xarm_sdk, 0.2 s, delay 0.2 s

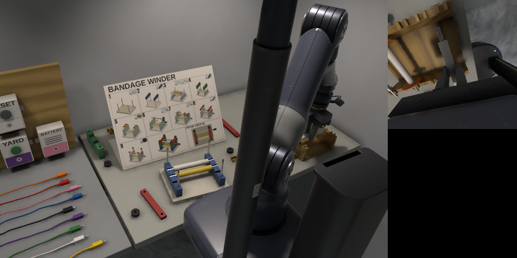R 295 -418 87, 0 0 -100, -100 -3 0, 17. Base. Camera -409 462 851, 71 -39 -59, -46 -89 4
arm.set_servo_cartesian([294.6, -418.5, 87.4, 179.9, -0.1, -88.4])
arm.set_gripper_position(131)
base.move(0.0, 0.0, 0.0)

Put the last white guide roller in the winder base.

arm.set_servo_cartesian([327.8, -317.7, 88.4, 179.8, 0.2, -90.2])
arm.set_gripper_position(0)
base.move(-0.1, -0.1, 0.0)
